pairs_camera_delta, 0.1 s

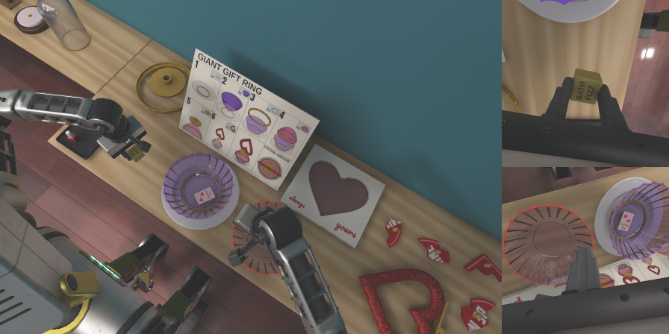R -5 149 702, -28 20 94, -79 -61 -10, 0. L -346 -46 852, -7 36 93, -70 65 -30, 35. Base. Camera 1741, 6 -35 -93

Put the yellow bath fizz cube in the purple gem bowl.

R: position x=+0 y=+0 z=+0 rotation rx=+0.0 ry=-0.1 rz=+0.0 | L: position x=+52 y=+15 z=-3 rotation rx=-0.6 ry=+2.2 rz=+4.5 grip=-2
